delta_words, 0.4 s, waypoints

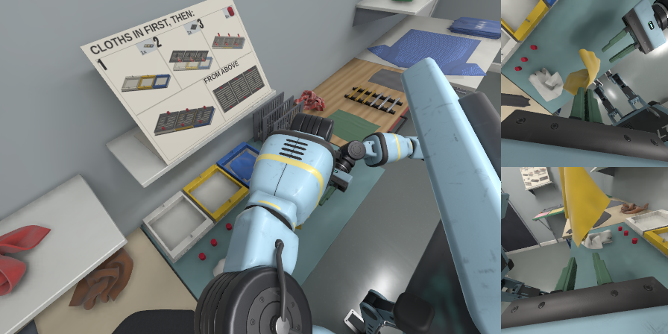R 161 647 397, -66 28 -69, -72 1 69, 30. L 89 496 324, 1 100 4, 99 0 -12, 4. Base. Camera 821, -7 76 65, 100 9 0

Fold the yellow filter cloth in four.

R right 6 down 10 away 4 tipaway 0 L left 1 up 5 near 2 ccw 8 close 4 B501500500
